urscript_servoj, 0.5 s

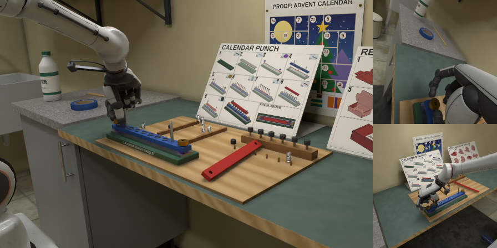R joints -17 -3 117 25 44 -70, 529 243 917, 2 2 -100, 62 78 3, 8, tips 10 44 155, 41 84 156, 9 62 100, -14 58 88, -31 58 80. Torso joints 363. Base. Camera -57 -750 1229, 63 72 -28, 74 -67 -5
servoj([-0.2898, -0.0438, 2.0406, 0.4285, 0.7635, -1.2182])
rq_move(240)
set_thumb([0.010, 0.044, 0.155])
set_index([0.041, 0.084, 0.156])
set_middle([0.009, 0.062, 0.100])
set_ring([-0.014, 0.058, 0.088])
set_little([-0.031, 0.058, 0.080])
set_torso([0.363])
set_base([0.000, 0.000, 0.0000])

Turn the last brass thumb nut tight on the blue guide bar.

servoj([-0.2881, -0.0412, 2.0368, 0.4289, 0.7656, -1.2239])
rq_move(255)
set_thumb([0.017, 0.054, 0.153])
set_index([0.033, 0.075, 0.154])
set_middle([0.009, 0.062, 0.099])
set_ring([-0.014, 0.058, 0.089])
set_base([0.000, 0.000, -0.0001])
